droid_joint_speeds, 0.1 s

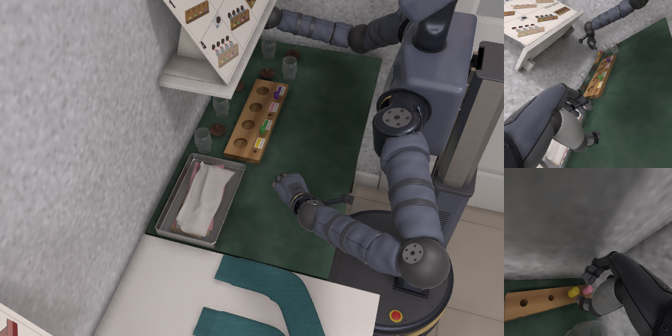R joints 35 27 -19 76 -5 -69 46, 681 -411 94, 16 -19 -97, 80 -55 24, 30, tips 15 24 125, 24 69 125, 6 69 125, -10 41 66, -21 39 60. L joints 80 111 -116 138 128 -19 -74, 300 270 157, 21 -27 -94, -57 74 -35, 40, tips 15 -19 124, 21 -74 125, 4 -74 126, -13 -75 122, -28 -77 110. Torso joints 757. Base. Camera 67 1087 1372, 24 -57 -79, -94 -33 -5

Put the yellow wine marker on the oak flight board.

[0.05, -0.03, -0.01, -0.32, -0.05, 0.23, 0.03, 0.69, 0.000, 0.000, 0.000, 0.000, 0.000, 0.000, 0.000, 0.000, 0.000, 0.000, 0.000, 0.000, 0.000, 0.000, 0.000, 0.01, 0.00, -0.01, -0.01, 0.01, -0.01, -0.01, 0.58, 0.000, 0.000, 0.000, 0.000, 0.000, 0.000, 0.000, 0.000, 0.000, 0.000, 0.000, 0.000, 0.000, 0.000, 0.000, 0.000, 0.000, 0.000, 0.00]
